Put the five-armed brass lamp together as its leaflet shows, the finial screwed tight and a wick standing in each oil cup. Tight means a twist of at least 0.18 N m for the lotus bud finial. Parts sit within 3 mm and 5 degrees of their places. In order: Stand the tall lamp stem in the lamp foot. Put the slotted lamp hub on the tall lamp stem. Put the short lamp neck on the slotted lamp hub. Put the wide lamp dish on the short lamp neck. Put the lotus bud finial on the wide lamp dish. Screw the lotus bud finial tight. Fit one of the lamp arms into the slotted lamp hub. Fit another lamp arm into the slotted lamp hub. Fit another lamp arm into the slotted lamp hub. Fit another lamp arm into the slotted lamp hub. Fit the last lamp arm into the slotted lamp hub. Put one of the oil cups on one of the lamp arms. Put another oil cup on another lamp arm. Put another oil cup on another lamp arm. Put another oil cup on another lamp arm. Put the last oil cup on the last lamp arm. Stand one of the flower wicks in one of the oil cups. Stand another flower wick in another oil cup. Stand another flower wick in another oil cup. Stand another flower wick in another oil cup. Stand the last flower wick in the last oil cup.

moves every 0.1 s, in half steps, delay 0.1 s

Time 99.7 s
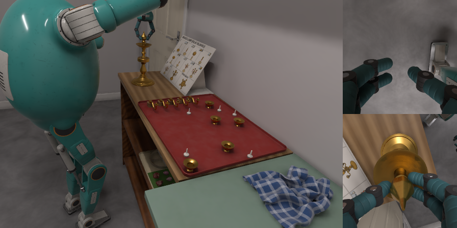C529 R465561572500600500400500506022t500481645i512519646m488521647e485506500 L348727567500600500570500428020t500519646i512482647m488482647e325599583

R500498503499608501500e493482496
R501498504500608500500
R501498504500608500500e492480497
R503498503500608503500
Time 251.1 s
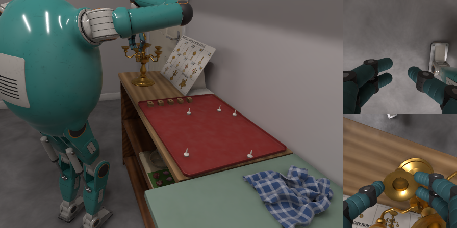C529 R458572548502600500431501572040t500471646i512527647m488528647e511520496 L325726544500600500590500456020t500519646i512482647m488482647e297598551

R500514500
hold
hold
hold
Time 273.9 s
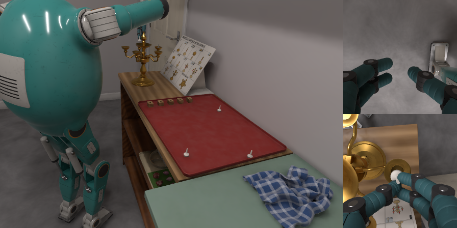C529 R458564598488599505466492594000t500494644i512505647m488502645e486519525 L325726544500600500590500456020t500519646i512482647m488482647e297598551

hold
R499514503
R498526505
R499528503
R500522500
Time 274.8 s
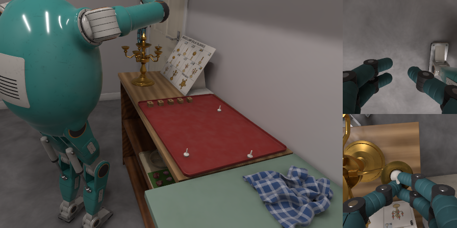C529 R458572599488599504466492594000t500494644i512505647m488502645e487522525 L325726544500600500590500456020t500519646i512482647m488482647e297598551

hold
hold
Rt500503498i500497498m500500499
Rt500496500i500504499m500508501
Rt500491501i500509500m500512501
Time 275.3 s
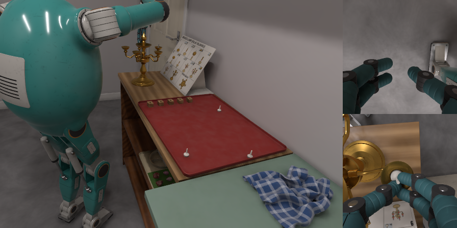C529 R458572599488599505466492594000t500494644i512505647m488502645e487522525 L325726544500600500590500456020t500519646i512482647m488482647e297598551

Rt500490501i500509500m500511501
hold
Rt500497500
Ri500501500
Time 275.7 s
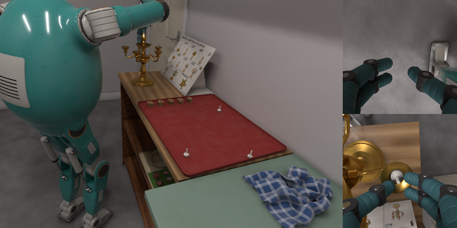C529 R458572599488599505466492594013t500484645i512514646m488514646e487522525 L325726544500600500590500456020t500519646i512482647m488482647e297598551

R500498500
R504480498
R511460495
R531456482
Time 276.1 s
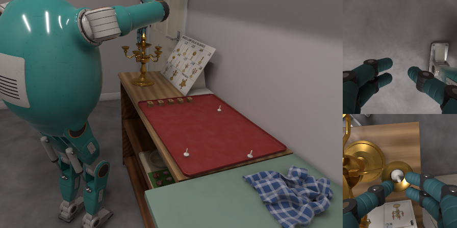C529 R458570599488599504466492594015t500483645i512515647m488515646e487521525 L325726544500600500590500456020t500519646i512482647m488482647e297598551

R554464465499500498500m500501500
R578478448
R594486436499500498500
R601490431499502498500e563492426
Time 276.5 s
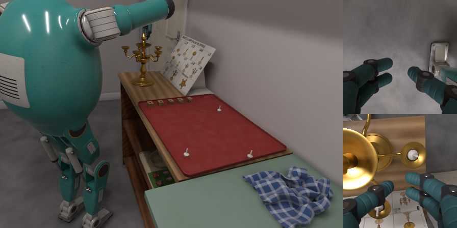C529 R469562592489599505466492594015t500483645i512515647m488515646e495517517 L325726544500600500590500456020t500519646i512482647m488482647e297598551

R601490431498502496500i500501500e554488426
R602490433498500496500e547494429
R602492433e542498431
R601492431499500498500e535496432
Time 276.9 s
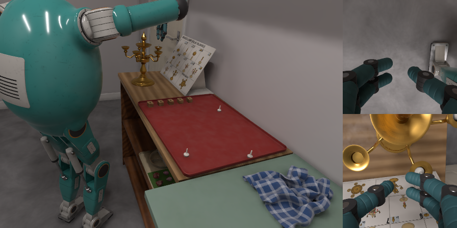C529 R492560576491600504467493594015t500483645i512516647m488516646e508516501 L325726544500600500590500456020t500519646i512482647m488482647e297598551

R600492429498500496500t500499500m500501500e529496432
R597500428498500496500e525498434
R596512425498502496500
R590522421498502496500
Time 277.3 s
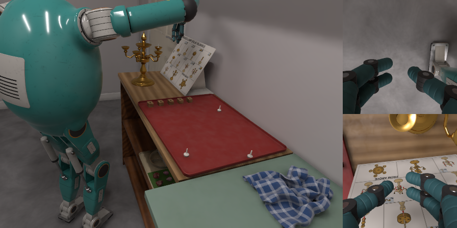C529 R514559561492600504467494594017t500483645i512516647m488516646e515516485 L325726544500600500590500456020t500519646i512482647m488482647e297598551

R582532418498500496500i500501500
R574546415498500496500
R567554415498502496500
R563560415498500496500
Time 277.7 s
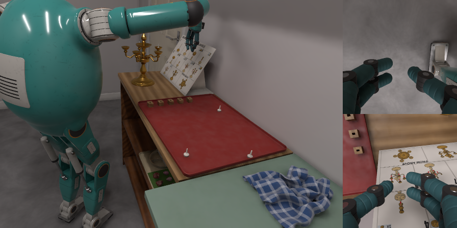C529 R533566543495600503467496594017t500482645i512517647m488516646e519518469 L325726544500600500590500456020t500519646i512482647m488482647e297598551

R560562414498500496500t500499500m500501500e500500432
R559564415
R559562415498502496500
R560564414
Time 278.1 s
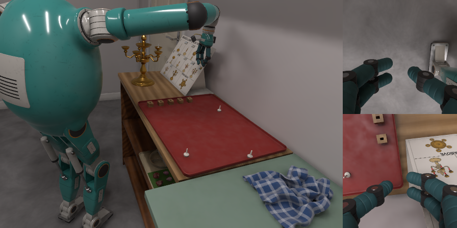C529 R546580524496600502467497594018t500482645i512517647m488517646e520519453 L325726544500600500590500456020t500519646i512482647m488482647e297598551

R560564414498500496500i500501500
R560564414498500496500
R559562415
R555564421498502496500
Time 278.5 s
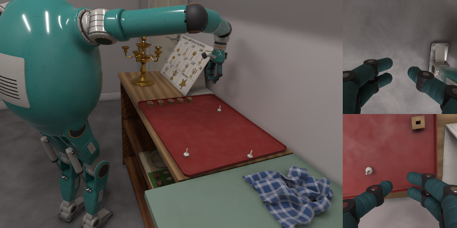C529 R560595504498600501468499595019t500482645i512517647m488517647e519520444 L325726544500600500590500456020t500519646i512482647m488482647e297598551

R548566431
R529558457
R512546482501500497500
R503526497
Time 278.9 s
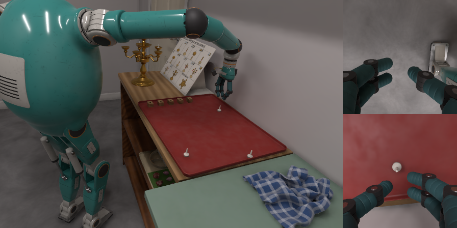C529 R570608490499600500469500595019t500481645i512518647m488517647e519524442 L325726544500600500590500456020t500519646i512482647m488482647e297598551

R500508500
hold
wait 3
R498498501
hold
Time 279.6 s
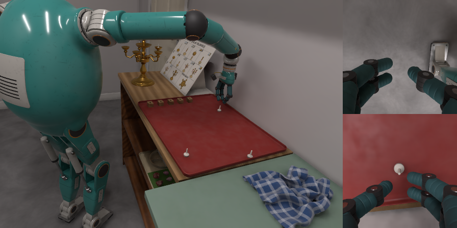C529 R570612489500600500469500595019t500482645i512518647m488517647e519525442 L325726544500600500590500456020t500519646i512482647m488482647e297598551

hold
hold
R502518499
R504536498498500501500
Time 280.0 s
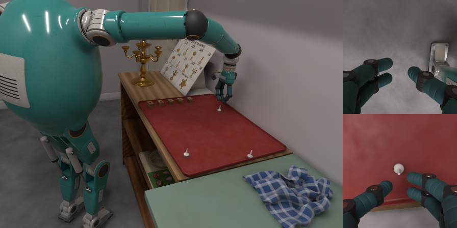C529 R570612489500600501469500595019t500482645i512518647m488517647e519525441 L325726544500600500590500456020t500519646i512482647m488482647e297598551

R502542499
R502536499e503512512
R500522500
hold
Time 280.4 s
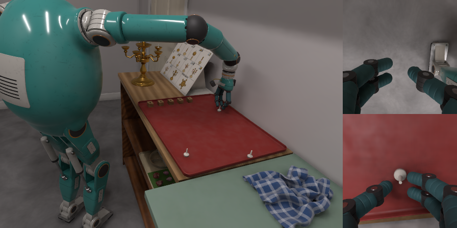C529 R570620489500600499468500595019t500482645i512518647m488517647e520529444 L325726544500600500590500456020t500519646i512482647m488482647e297598551

hold
Rt500503500i500496500m500496500
Rt500504500i500495500m500495500
Rt500504500i500495500m500495500
Rt500504500i500495500m500495500
